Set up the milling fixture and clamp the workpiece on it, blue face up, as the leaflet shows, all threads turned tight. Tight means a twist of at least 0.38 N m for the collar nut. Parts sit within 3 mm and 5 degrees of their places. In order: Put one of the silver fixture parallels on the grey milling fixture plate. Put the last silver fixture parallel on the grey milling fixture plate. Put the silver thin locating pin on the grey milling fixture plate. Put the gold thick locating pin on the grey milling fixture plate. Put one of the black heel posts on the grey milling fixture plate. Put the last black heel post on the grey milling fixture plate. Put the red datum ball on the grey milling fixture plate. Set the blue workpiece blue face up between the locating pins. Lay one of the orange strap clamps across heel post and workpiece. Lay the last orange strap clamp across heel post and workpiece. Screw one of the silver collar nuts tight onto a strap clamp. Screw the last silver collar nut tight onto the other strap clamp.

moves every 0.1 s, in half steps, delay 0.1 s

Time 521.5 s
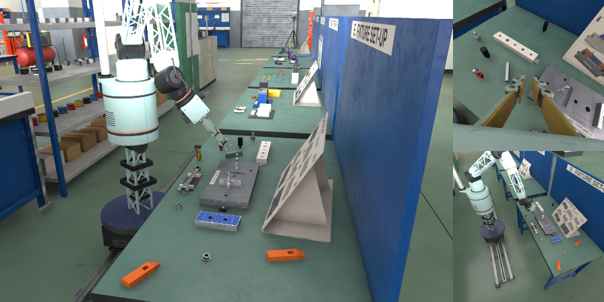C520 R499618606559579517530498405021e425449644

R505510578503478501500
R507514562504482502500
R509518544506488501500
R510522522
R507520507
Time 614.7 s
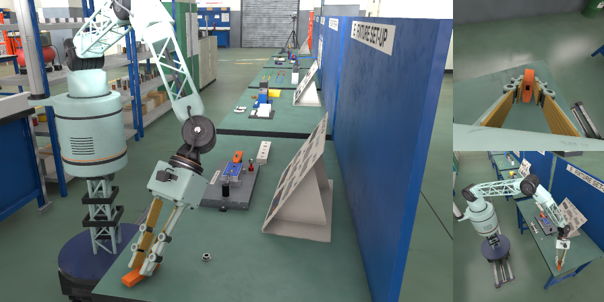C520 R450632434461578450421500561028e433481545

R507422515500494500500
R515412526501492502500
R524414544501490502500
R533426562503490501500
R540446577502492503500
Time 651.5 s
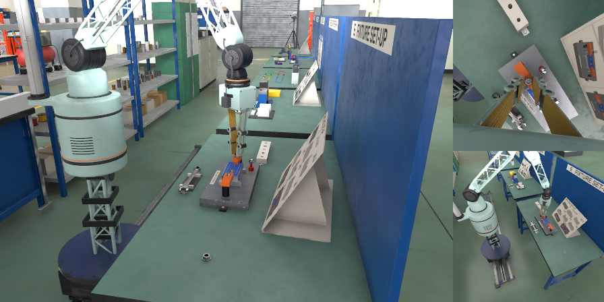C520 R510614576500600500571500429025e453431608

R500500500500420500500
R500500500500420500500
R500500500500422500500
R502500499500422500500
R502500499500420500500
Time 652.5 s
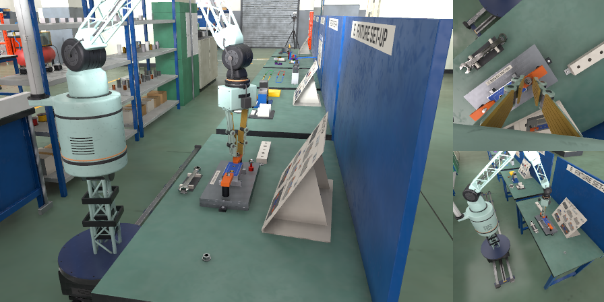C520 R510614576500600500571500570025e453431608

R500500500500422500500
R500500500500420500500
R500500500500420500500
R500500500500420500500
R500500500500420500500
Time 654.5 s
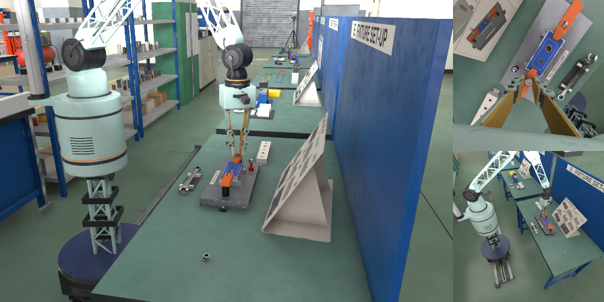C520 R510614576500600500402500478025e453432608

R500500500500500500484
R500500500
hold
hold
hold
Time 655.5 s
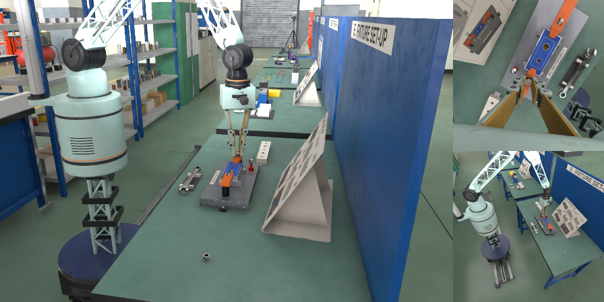C520 R510615576500600500400500500016e453432608

R500500500500580500500
R500500500500580500500
R502500499500580500500
R502500499500580500500
R502500499500580500500
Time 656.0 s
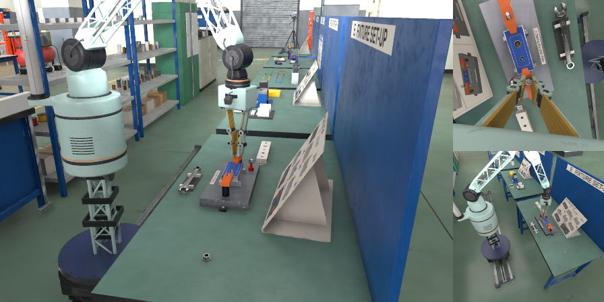C520 R510615576500600500429500570016e453432608

R502500499500578500500
R502500499500578500500
R502500499500580500500
R502500499500580500500
R502500499499580498500
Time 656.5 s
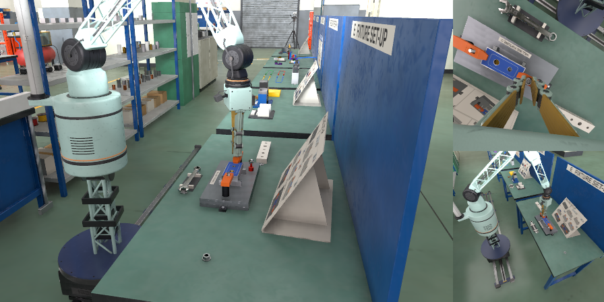C520 R510615576500600500498500600016e453432608

R502500499499580498500
R502500499500580500500
R502500499500580500500
R502500499500580500500
R502500499500580500500
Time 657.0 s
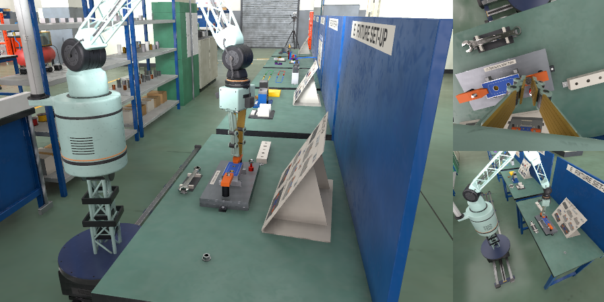C520 R510615576500600500569500572016e453432608

R502500499500580500500
R502500499500580500500
R502500499500578500500
R502500499499578498500
R502500499499580498500
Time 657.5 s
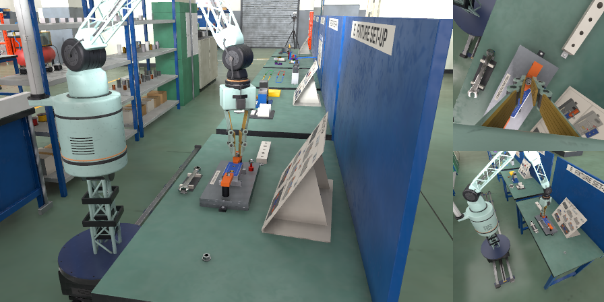C520 R510615576500600500600500503016e453432608

R502500499500580500500
R502500499500580500500
R502500499500580500500
R502500499500580500500
R502500499500580500500
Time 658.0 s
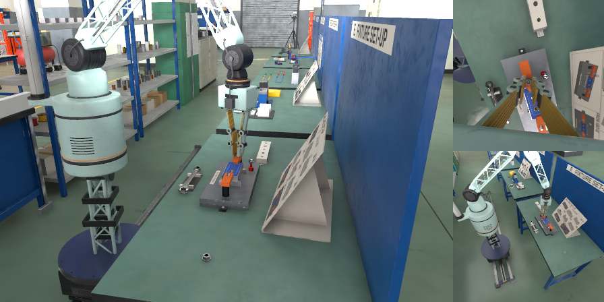C520 R510615576500600500573500432016e453432608

R502500499500578500500
R500500500500578500500
R500500500500580500500
R500500500500580500500
R500500500500580500500
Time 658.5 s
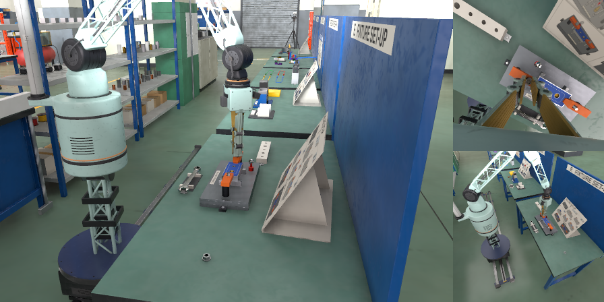C520 R510615576500600500504500400016e453432608

R500500500500572500500
R500500500500542500500
hold
hold
R500500500500500500510
R500500500500500500509
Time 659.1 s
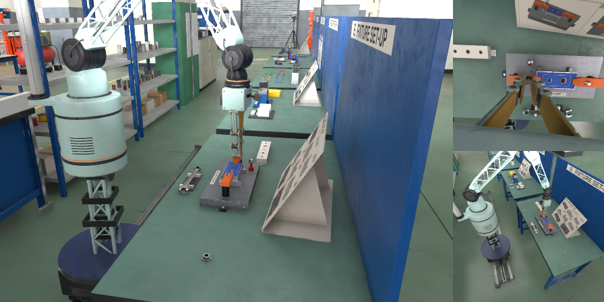C520 R510615576500600500470500405016e453432608

hold
hold
hold
R500500500500478500500
R500500500500444500500
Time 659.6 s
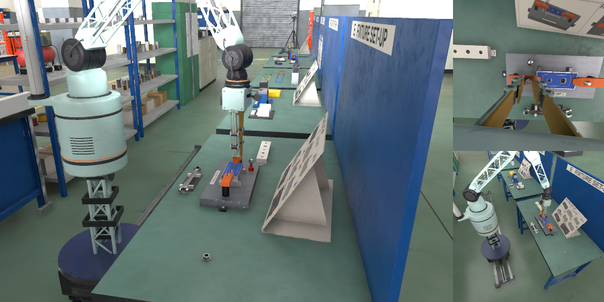C520 R510615576500600500473500404025e453432608

R500500500500424500500
R500500500500420500500
R500500500500420500500
R500500500500420500500
R500500500500420500500
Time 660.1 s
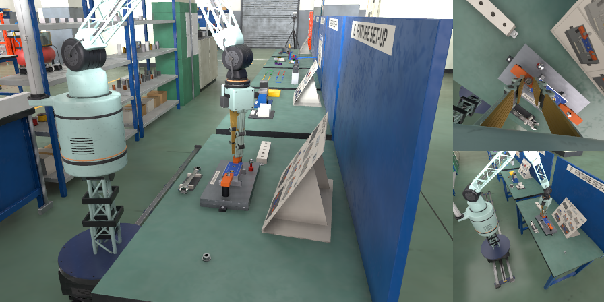C520 R510615576500600500550500414025e453432608

R500500500500420500500
R500500500500422500500
R500500500500422500500
R500500500500420500500
R500500500500420500500
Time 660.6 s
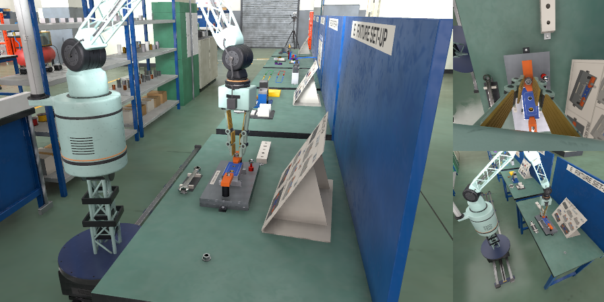C520 R510615576500600500597500474025e453432608

R500500500500420500500
R500500500500420500500
R500500500500420500500
R500500500500422500500
R500500500500422500500
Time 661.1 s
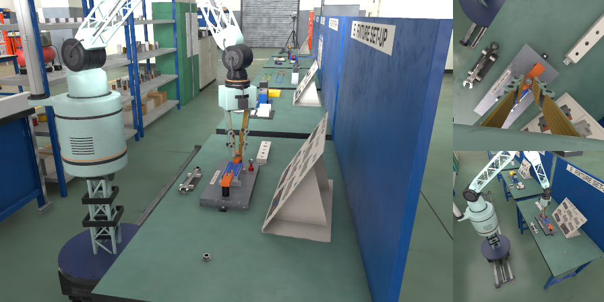C520 R510615576500600500587500549025e453432608

R500500500500420500500
R500498500500420500500
R500498500500420500500
R500500500500420500500
R502502499500420500500
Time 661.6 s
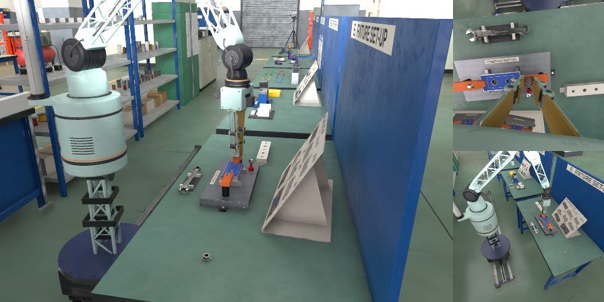C520 R510615576500600500535500594025e453432608

R500500500500420500500
R500500500500420500500
R500500500500422500500
R500500500500422500500
R500500500500420500500
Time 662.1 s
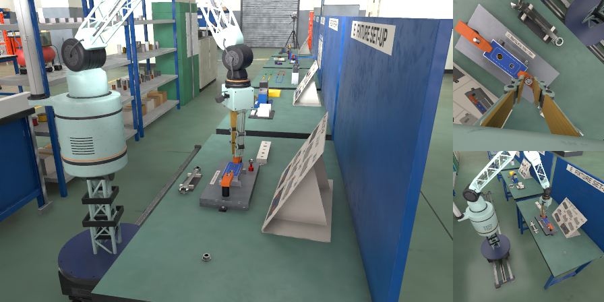C520 R510615576500600500459500591025e453432608

R500500500500420500500
R500500500500420500500
R500500500500420500500
R500500500500420500500
R500500500500422500500
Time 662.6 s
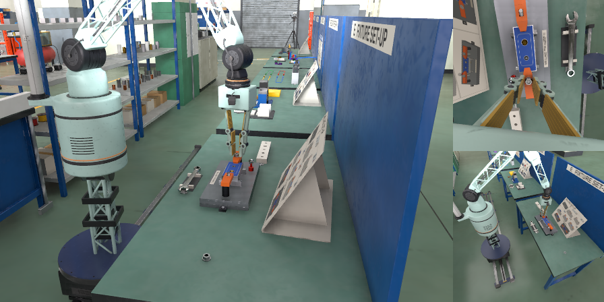C520 R510615576500600500404500528025e453432608

R500500500500422500500
R500500500500426500500
R500500500500454500500
hold
hold
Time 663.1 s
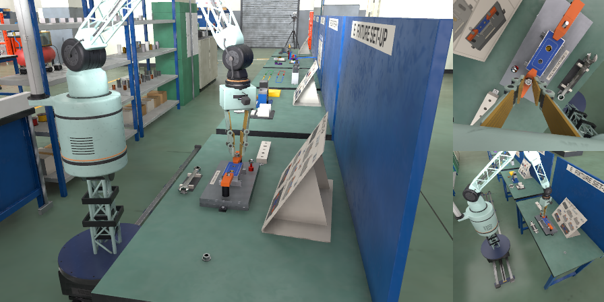C520 R510615576500600500403500477025e453432608

hold
R500500500500500500475
hold
hold
hold
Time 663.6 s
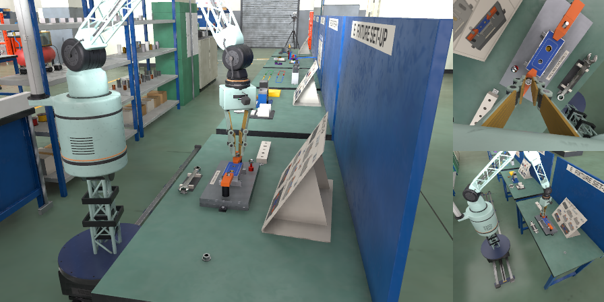C520 R510615576500600500403500478016e453432608

hold
hold
R500500500500518500500
R500500500500552500500
R500500500500574500500
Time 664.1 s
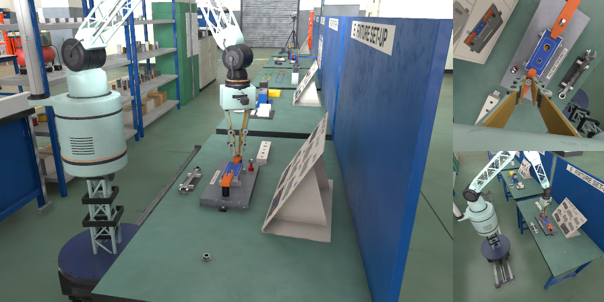C520 R510615576500600500400500496016e453432608

R500500500500580500500
R501500502500580500500
R501500502500580500500
R502500499500580500500
R502500499500580500500
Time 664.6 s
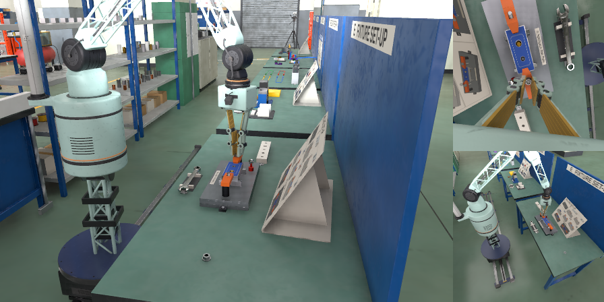C520 R510615576500600500427500568016e453432608

R502500499500580500500
R503500501500580500500
R503500501500580500500
R503500501500578500500
R502500499500580500500
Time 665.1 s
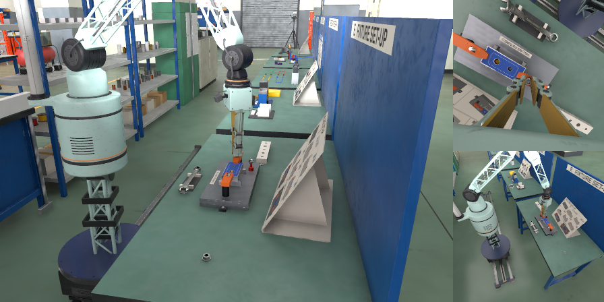C520 R510615576500600500495500600016e453432608

R502500499500580500500
R502500499500580500500
R502500499500580500500
R502500499500580500500
R502500499500580500500
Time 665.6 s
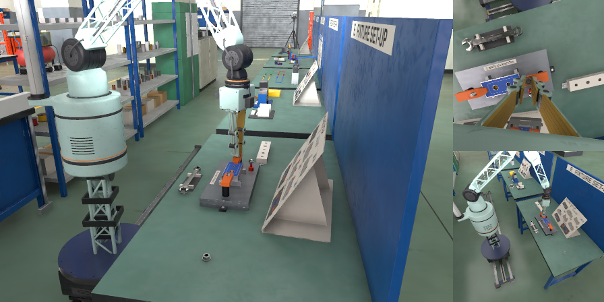C520 R510615576500600500561500579016e453432608

R502500499500580500500
R502500499500580500500
R502500499500580500500
R502500499500580500500
R502500499500580500500
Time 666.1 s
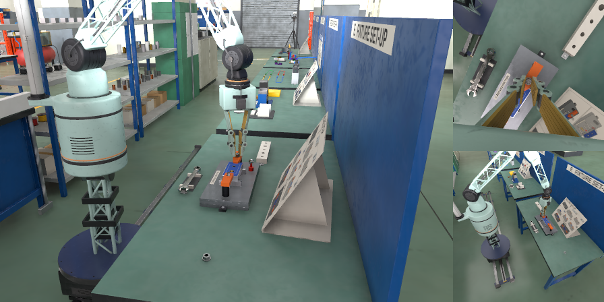C520 R510615576500600500600500505016e453432608

R502500499500580500500
R502500499500572500500
R502500499500554500500
R502500499500538500500
R502500499500532500500
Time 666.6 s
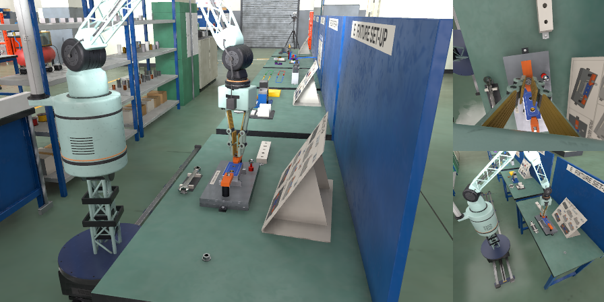C520 R510615576500600500588500452016e453432608

R502500499500532500500
R502500499500534500500
R502500499500534500500
R500500500498534501500
R500500500499534498500
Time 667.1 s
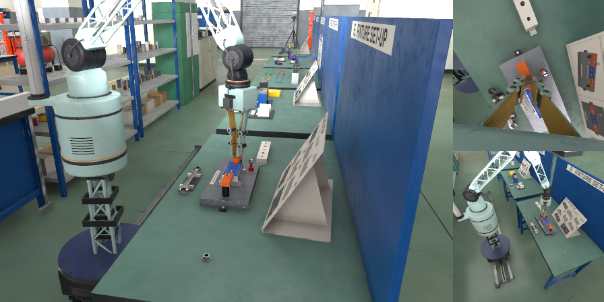C520 R510615576499600500567501426016e454432608

R500500500499534498500
R500500500500534500500
R502500499501536502500
R500500500500530500500
R500500500501518497500
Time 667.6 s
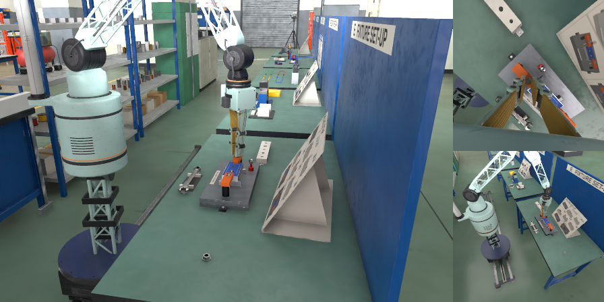C520 R510615576500600500544500410016e453432608

hold
hold
R500500500499518503500
R500500500500528500500
R500500500500522500500
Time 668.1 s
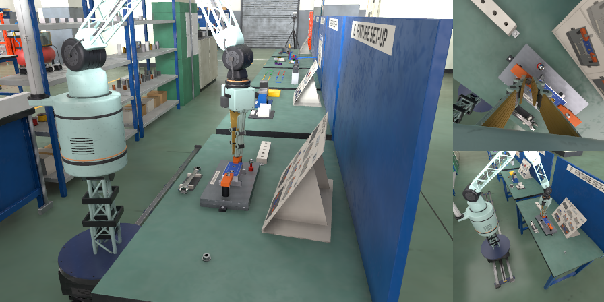C520 R510615576500600500534500406016e453432608

R500500500500512500500
hold
hold
R500500500499504498510
R500500500500504500507
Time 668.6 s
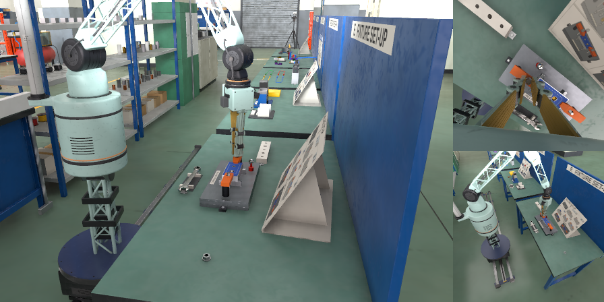C520 R510615576500600500531500405017e453432608

R500500500500504500500
hold
R498492497
R499476491
R495468477500492500500
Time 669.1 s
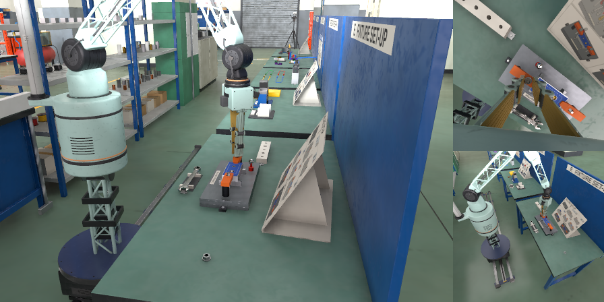C520 R510613575500600500530500404024e452430608

R491474456500478500500
R489484435500468500500
R487490428501464502500
R486494426500464500500
R486498426500466500500
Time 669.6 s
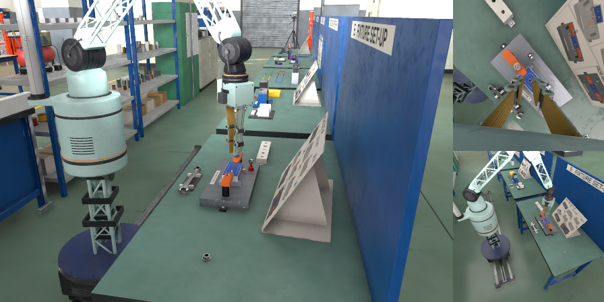C520 R507608559500600501556501417024e446430599

R486498426498466501500
R486500426497464499500
R486500426497464499500
R485500424497464499500
R486502426497464499500
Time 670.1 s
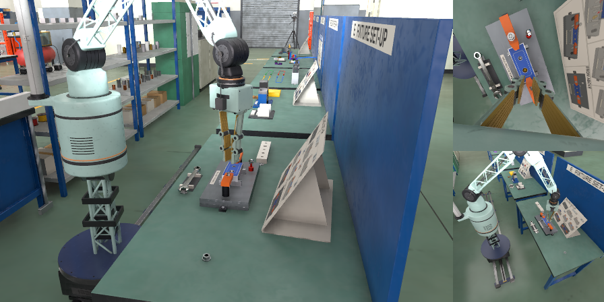C520 R503608538500600501581501441024e442435587

R486500426497466499500
R486500426497466499500
R486500426497464499500
R486500426498464501500
R486500426497464499500
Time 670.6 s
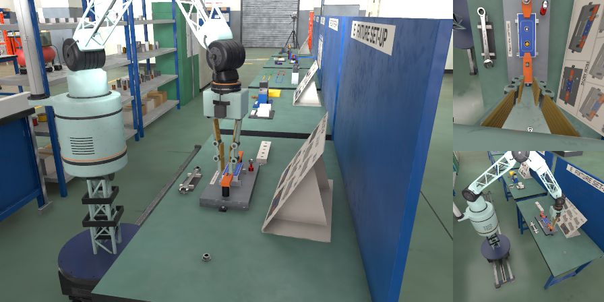C520 R499607518500600501596501473024e438441576

R486502426497466499500
R486500426497466499500
R487502425497464499500
R486500426497464499500
R486502426497466499500
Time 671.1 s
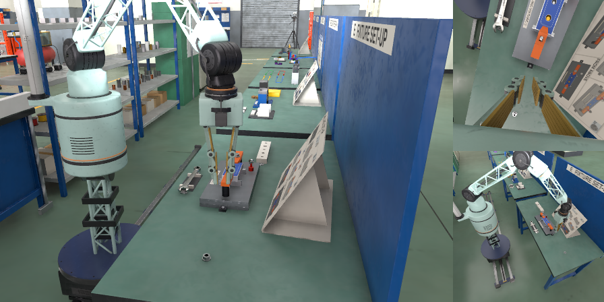C520 R495607497500600501600500507024e435449565

R487502425497466499500
R486500426497464499500
R486500426497464499500
R486500426497464499500
R486504426497466499500
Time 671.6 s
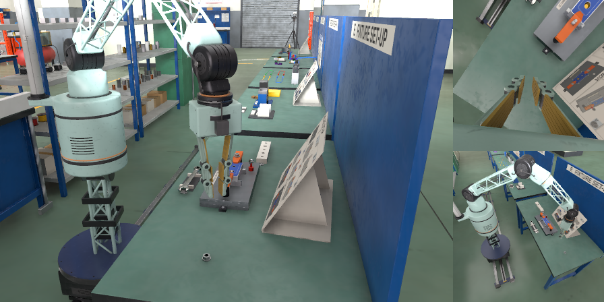C520 R491607476499600501591500541023e431460555

R487506425496466498500
R487510425496464498500
R485516429497464499500
R488526429497466499500
R489534438497466499500
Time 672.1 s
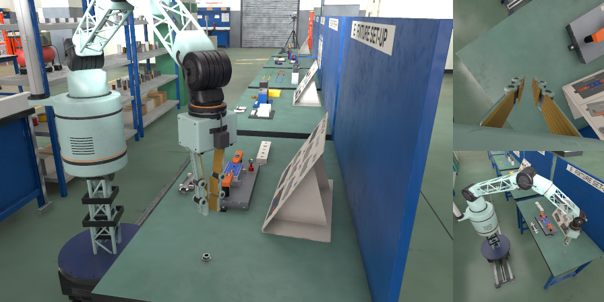C520 R488611456499600501572499570023e428476544

R492542450496468498500
R496544467496474498500
R497540481496482498500
R499536491497490499500
R501528497497496499500
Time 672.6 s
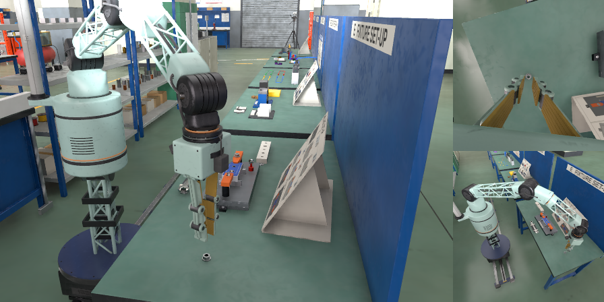C520 R486621448500600501555499584024e428489538

R500522500
R501510502497500499500
hold
R500498500
hold
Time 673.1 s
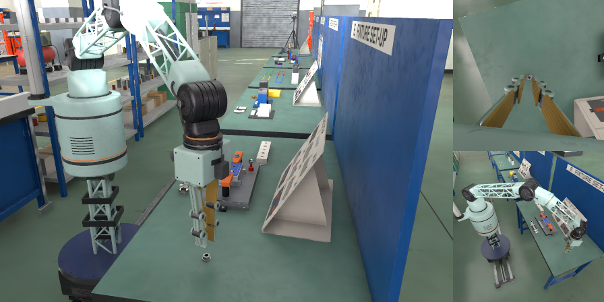C520 R486624448500600500554500584024e428490538

hold
R501500502500500500512
hold
R500500500
hold
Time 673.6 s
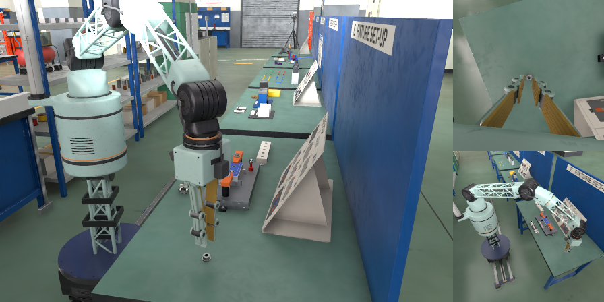C520 R486624448500600500554500584034e428489538

hold
hold
R500502500
R501512502
R501524502
R501532502
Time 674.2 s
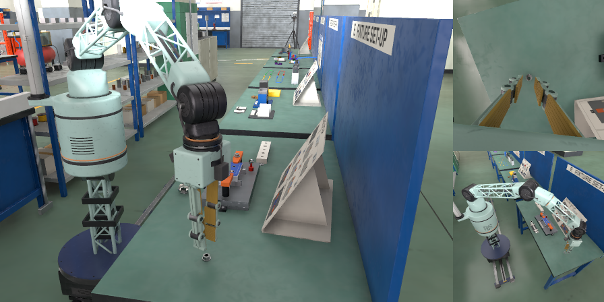C520 R486627448500600500554500584036e429491537

R500534500
R500532500
R500528500
R500520500
R500512500
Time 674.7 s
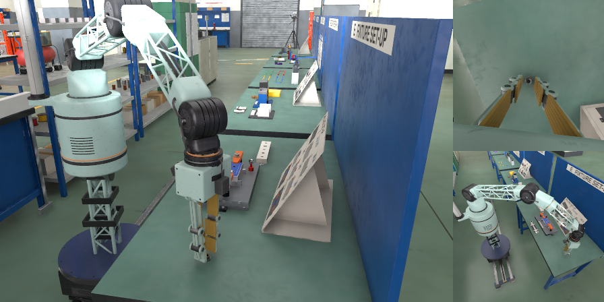C520 R486635448500600500554500584036e429496536

R500506500
hold
hold
R500500500500500500473
hold
hold
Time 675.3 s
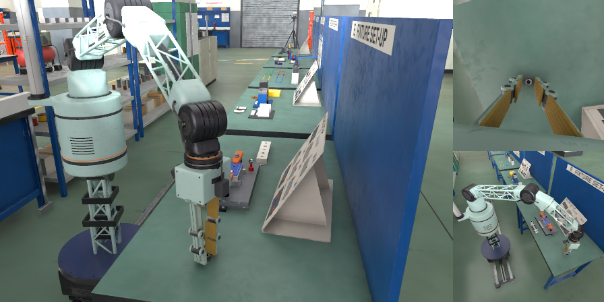C520 R486636448500600500554500584030e429497536

hold
hold
hold
R500498500
R500486500
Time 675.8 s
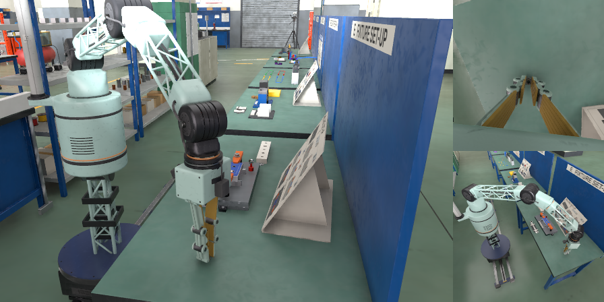C520 R486636448500600500554500584016e429497536

R500470500500498500500
R499458503500488500500
R500456504500478500500
R502454506501472502500
R502450511501468502500
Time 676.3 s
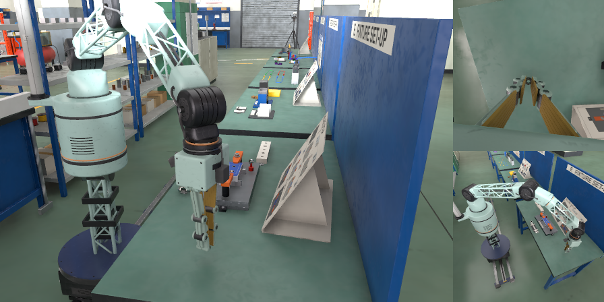C520 R486625449500600499541501591016e428488539

R503450515501464502500
R505452518501464502500
R505456526503466501500
R505460530503464501500
R507462536501464502500
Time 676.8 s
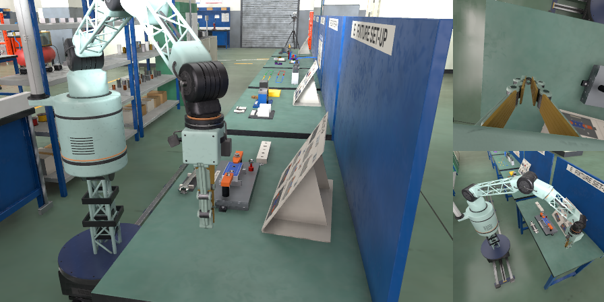C520 R487612455501600499507501600016e428475544

R509468540501466502500
R508474545501466502500
R508478545503464501500
R509484547503464501500
R510488548503464501500
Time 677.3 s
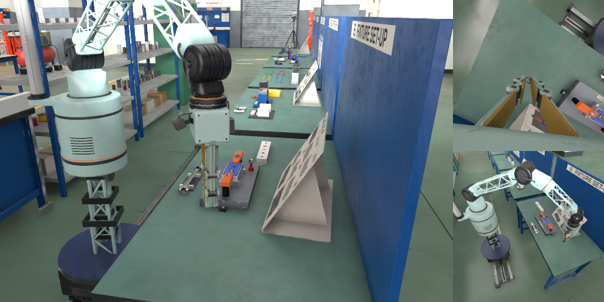C520 R490606467501600499473501596016e429463551

R509492551501464502500
R507494552501466502500
R509498551503466501500
R509498551503464501500
R509500551503464501500
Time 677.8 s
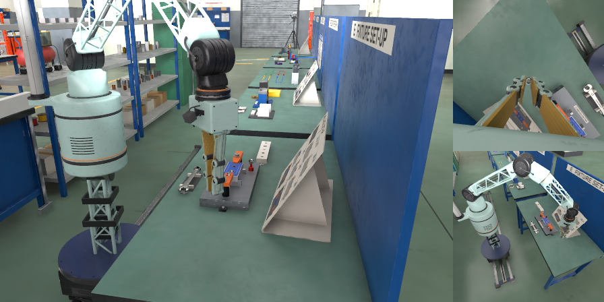C520 R492604481501600499441501581016e431454559

R509498551501466502500
R508498550501466502500
R509500551503464501500
R511500550503464501500
R509498551503464501500
